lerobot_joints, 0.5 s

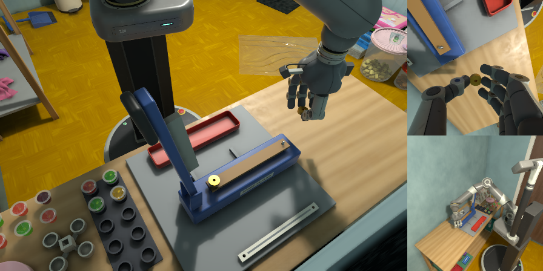R joints -5 55 55 94 -67 69 -111, 484 396 144, -5 1 -100, -97 23 5, 22, tips 0 -23 175, 30 19 177, 0 23 178, -30 19 177. Torso joints 795. Base. Camera 893 -7 686, -58 17 -80, 28 96 0
{"j1.pos": -4.7, "j2.pos": 55.2, "j3.pos": 54.6, "j4.pos": 94.5, "j5.pos": -66.9, "j6.pos": 68.8, "j7.pos": -110.6, "grip.pos": 15, "thumb_x.pos": 0.0, "thumb_y.pos": -22.5, "thumb_z.pos": 175.1, "index_x.pos": 30.3, "index_y.pos": 19.0, "index_z.pos": 176.8, "middle_x.pos": 0.0, "middle_y.pos": 23.0, "middle_z.pos": 178.3, "ring_x.pos": -30.3, "ring_y.pos": 19.0, "ring_z.pos": 176.8, "t1.pos": 795.4, "forward.pos": 0.0, "left.pos": 0.0, "turn_left.pos": 0.0}

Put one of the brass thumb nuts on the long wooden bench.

{"j1.pos": -17.4, "j2.pos": 58.3, "j3.pos": 53.3, "j4.pos": 90.5, "j5.pos": -67.8, "j6.pos": 68.5, "j7.pos": -103.6, "grip.pos": 5, "thumb_x.pos": 0.0, "thumb_y.pos": -18.0, "thumb_z.pos": 173.5, "index_x.pos": 30.3, "index_y.pos": 19.4, "index_z.pos": 176.8, "middle_x.pos": 0.0, "middle_y.pos": 18.0, "middle_z.pos": 177.1, "ring_x.pos": -30.3, "ring_y.pos": 19.4, "ring_z.pos": 176.8, "t1.pos": 795.4, "forward.pos": 0.0, "left.pos": 0.0, "turn_left.pos": 0.0}
